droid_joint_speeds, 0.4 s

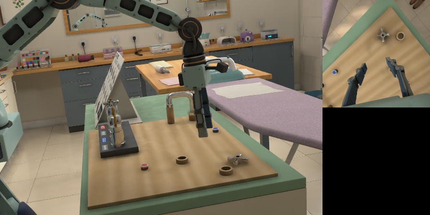R joints 11 49 0 68 -1 58 17, 659 -134 100, 7 -4 -100, -46 -89 0, 70. Torso joints 377. Base. Camera 365 -1171 436, 16 96 -24, 98 -19 -10

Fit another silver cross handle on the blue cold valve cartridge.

[0.17, 0.59, -0.06, -0.95, 0.03, 0.34, -0.02, 0.49, 0.000, 0.000, 0.000, 0.000]
